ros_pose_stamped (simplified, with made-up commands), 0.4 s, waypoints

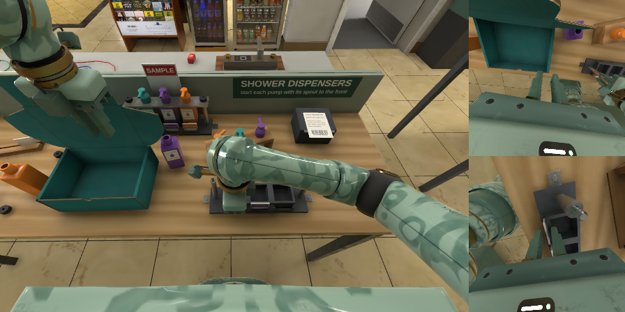R 335 -1 860, 0 -2 -100, 100 1 0, 18. L 410 268 1059, 0 0 -100, -9 -100 0, 18. Base. Head 0 55. Camera 143 0 1351, 57 0 -82, 0 -100 0
right_pose: {position: {x: 0.3353, y: -0.0013, z: 0.8599}, orientation: {x: 0.703, y: 0.711, z: -0.006, w: 0.005}}
right_gripper: {position: 0.0180}
left_pose: {position: {x: 0.4100, y: 0.2684, z: 1.0589}, orientation: {x: 0.999, y: -0.046, z: 0.000, w: 0.002}}
left_gripper: {position: 0.0180}
base: {forward: 0.0000, left: 0.0000, turn_left: 0.000}
head: {pan: 0.001, tilt: 0.961}

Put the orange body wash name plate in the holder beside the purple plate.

right_pose: {position: {x: 0.3339, y: -0.0002, z: 1.0146}, orientation: {x: 0.698, y: 0.716, z: -0.006, w: 0.004}}
